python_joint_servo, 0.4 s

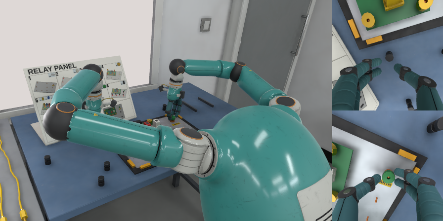R joints 120 49 -71 97 98 -94 140, 502 -45 40, 0 0 -100, 43 -90 0, 26, tips 0 -22 145, 12 21 147, -12 21 146. L joints 118 90 -78 104 104 -91 21, 506 328 62, 1 -1 -100, -94 33 -1, 24, tips 0 22 146, 12 -20 146, -12 -20 147. Torso joints 351. Base. Camera -335 650 623, 70 -55 -46, -58 -81 8
right.servo_j([2.099, 0.850, -1.247, 1.699, 1.713, -1.645, 2.451])
right.gripper.move(0.026)
right.move_thumb(0.000, -0.022, 0.145)
right.move_index(0.012, 0.021, 0.147)
right.move_middle(-0.012, 0.021, 0.146)
left.servo_j([2.057, 1.571, -1.355, 1.809, 1.819, -1.593, 0.375])
left.gripper.move(0.024)
left.move_thumb(0.000, 0.022, 0.146)
left.move_index(0.012, -0.020, 0.146)
left.move_middle(-0.012, -0.020, 0.147)
torso.move(0.351)
base.move(0.000, 0.000, 0.000)

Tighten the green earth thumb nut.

right.servo_j([2.087, 0.847, -1.228, 1.700, 1.708, -1.659, 1.901])
right.gripper.move(0.028)
right.move_thumb(0.000, -0.023, 0.145)
right.move_index(0.012, 0.022, 0.146)
right.move_middle(-0.012, 0.022, 0.146)
left.servo_j([2.056, 1.571, -1.356, 1.809, 1.818, -1.592, 0.375])
left.move_thumb(0.000, 0.021, 0.146)
